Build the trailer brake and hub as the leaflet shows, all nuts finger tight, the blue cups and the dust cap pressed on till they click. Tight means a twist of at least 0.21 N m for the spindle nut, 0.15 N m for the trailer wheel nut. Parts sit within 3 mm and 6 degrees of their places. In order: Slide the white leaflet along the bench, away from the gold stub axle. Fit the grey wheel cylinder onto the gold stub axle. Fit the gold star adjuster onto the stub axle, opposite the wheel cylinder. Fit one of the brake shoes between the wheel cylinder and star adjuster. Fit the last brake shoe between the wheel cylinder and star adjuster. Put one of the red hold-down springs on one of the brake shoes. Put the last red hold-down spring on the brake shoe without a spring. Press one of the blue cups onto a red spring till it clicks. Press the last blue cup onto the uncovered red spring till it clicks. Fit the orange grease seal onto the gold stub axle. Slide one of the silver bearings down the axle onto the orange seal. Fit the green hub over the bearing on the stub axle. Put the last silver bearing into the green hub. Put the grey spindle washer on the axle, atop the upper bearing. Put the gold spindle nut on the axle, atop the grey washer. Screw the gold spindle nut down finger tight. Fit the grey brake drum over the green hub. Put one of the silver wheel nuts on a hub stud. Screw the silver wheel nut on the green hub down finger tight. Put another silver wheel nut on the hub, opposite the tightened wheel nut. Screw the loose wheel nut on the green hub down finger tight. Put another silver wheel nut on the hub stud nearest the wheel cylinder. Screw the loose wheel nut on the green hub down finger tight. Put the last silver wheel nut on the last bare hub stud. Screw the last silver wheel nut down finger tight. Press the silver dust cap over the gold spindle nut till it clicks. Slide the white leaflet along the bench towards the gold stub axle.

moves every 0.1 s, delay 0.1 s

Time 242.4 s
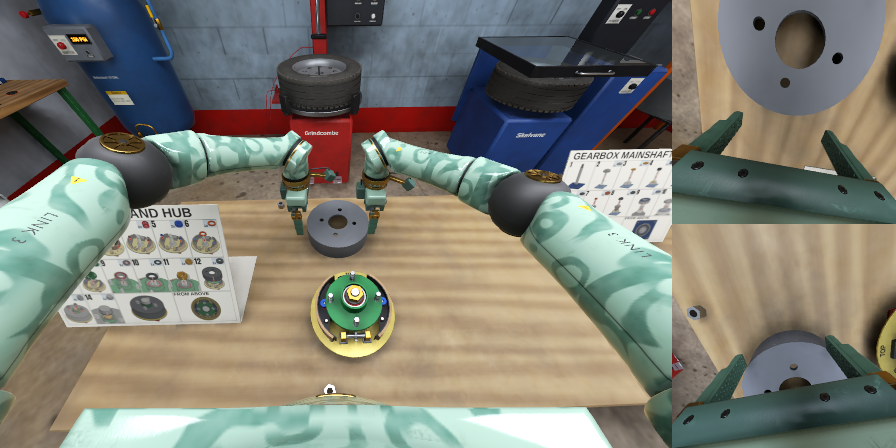C549 R526624364499600500501500400110e571555308 L478623361500600500501500400110e436542308 E500550

R503516500501500499500 L508515503
R503526499 L507524502
R501530499 L502530501
R500531499 L499532499
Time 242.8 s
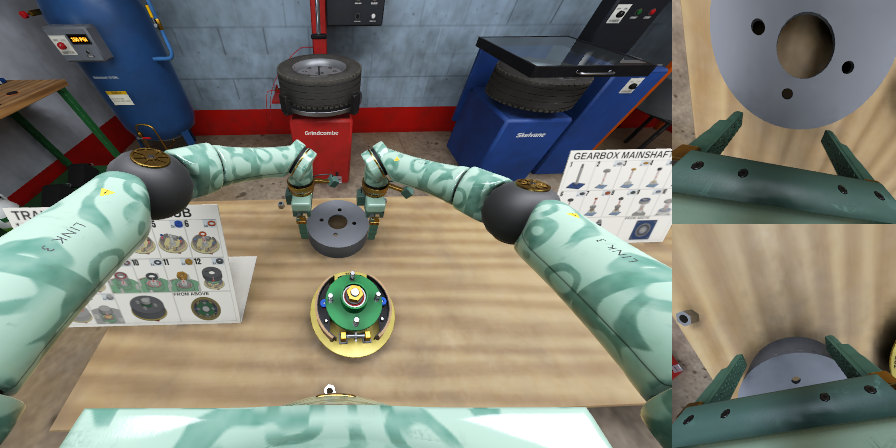C549 R527632364500600500501500400110e569558307 L480631362500600499502499400110e441547308 E500550

R499527500 L500528499
R496518500 L505518499
R492509499 L509508500
R491502500 L509502500
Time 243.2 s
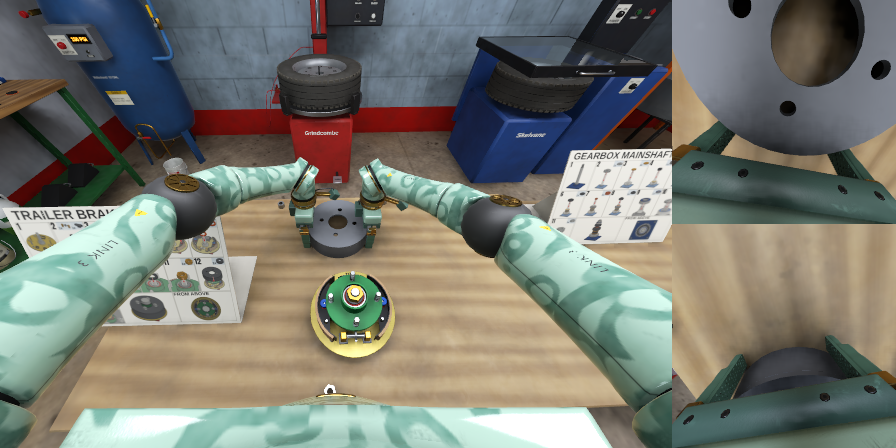C549 R526642364500600500501500400110e563564305 L481641362500600499502499400110e447556306 E500550

R492500499 L507500500
R493500500 L508500499
R492500500 L509500499
hold
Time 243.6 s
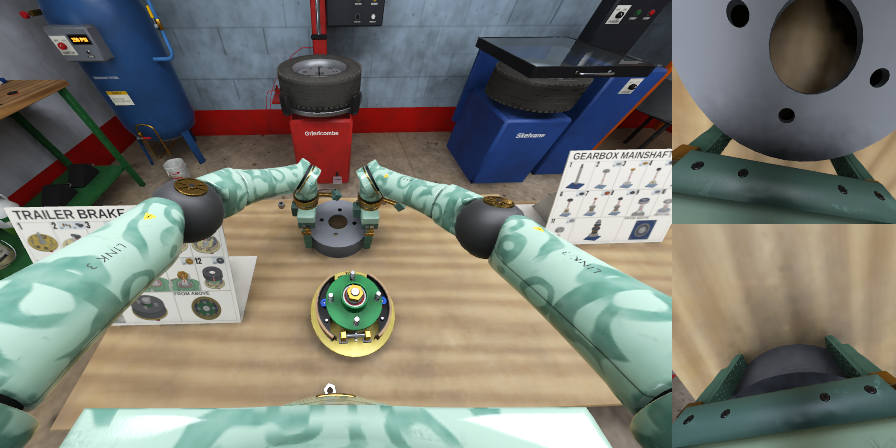C549 R525642364500600500501500400110e561564305 L482641363500600500502500400110e449557306 E500550

hold
R491493499 L510493499
R490486499 L511486499
R489477497500499500500 L511478496
R489470492 L512471492
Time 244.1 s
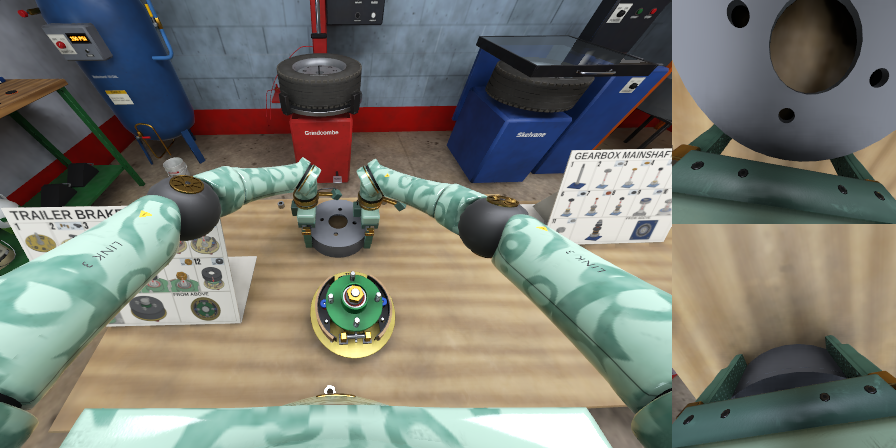C550 R525641363500600500501500400110e563564304 L482640362500600499502499400110e448556305 E500550

R489469488 L512470488
R489472487 L512472487500499500500
R489473487500498500500 L512474485
R490473485 L512474484
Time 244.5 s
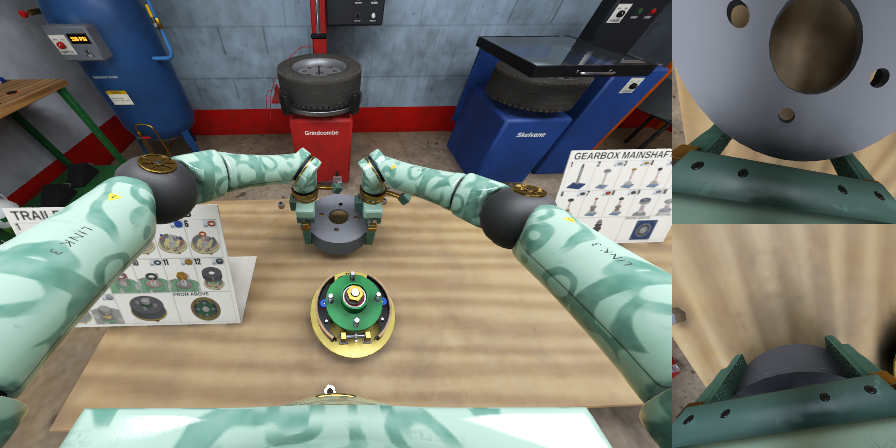C549 R525633361500600501502501400110e570559306 L482632360499600500502500400110e441548307 E500550

R490473483 L513473483500499499500
R491474483500498500500 L513473482
R491474484 L512474482500498500500
R491474484500498500500 L512474483
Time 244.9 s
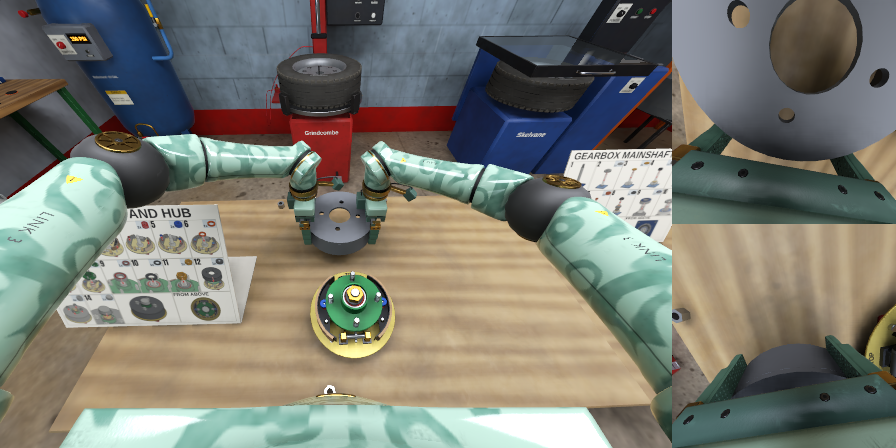C549 R526625356500600500503500400110e578555306 L483624354500600500504500400110e435541307 E500550

R491474483 L512474483
R491474483500498500500 L512473483500499500500
R491474483 L511474483
R491474483 L511474484500499500500
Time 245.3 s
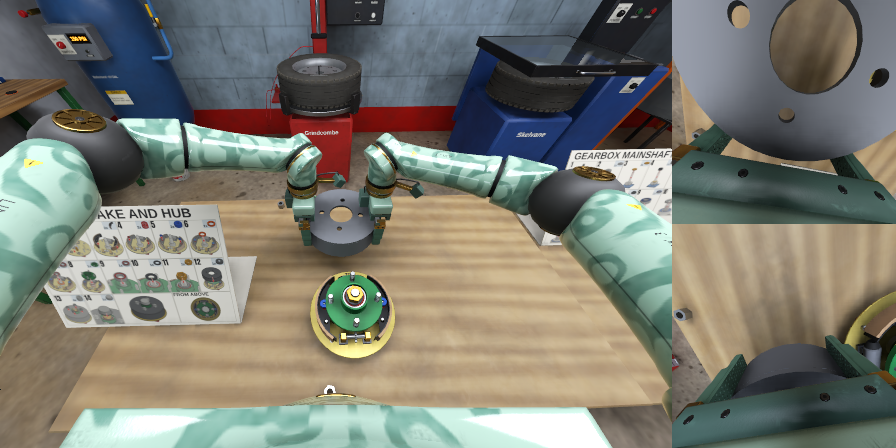C549 R527619351500600500505500400110e584551306 L484618348500600500505500400110e430535307 E500550

R492473483 L511474484500499500500
R492473484500498500500 L511473484
R492474484 L511474483500498500500
R492475483501498500500 L511475483
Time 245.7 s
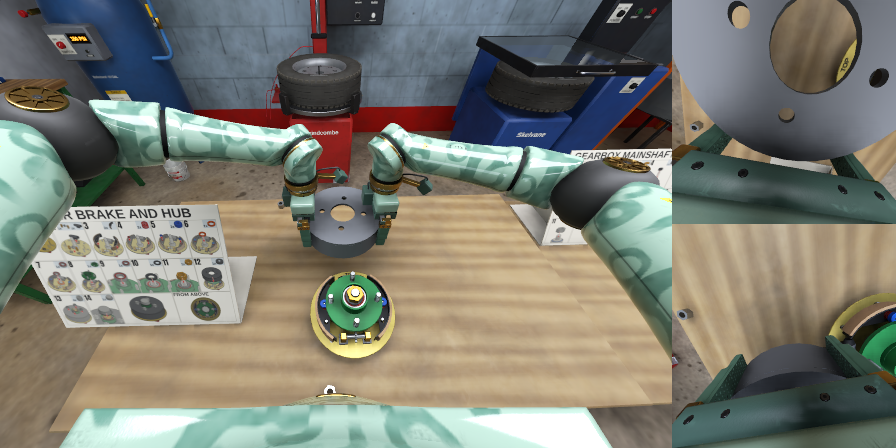C549 R528611345500600500506500400110e589547305 L485610342500600500506500400110e427529306 E500550

R492475482501498499500 L511475482
R492476481 L511476481501498500500
R493480479501498500500 L511480479
R493485478500498500500 L512485478500498500500
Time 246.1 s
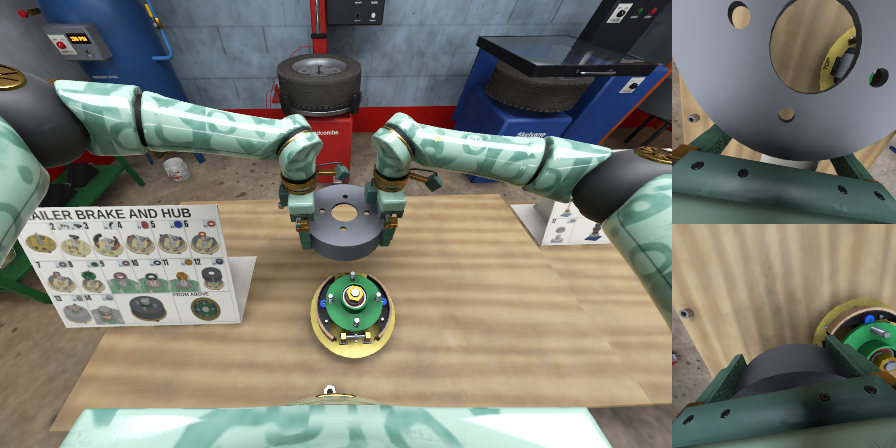C549 R529603339500600500508500400110e593543304 L485602335500600500508500400110e424524304 E500550

R493489481 L511489481
R492491484500498500500 L510491486
R492492490 L509492492
R491492494 L509492496
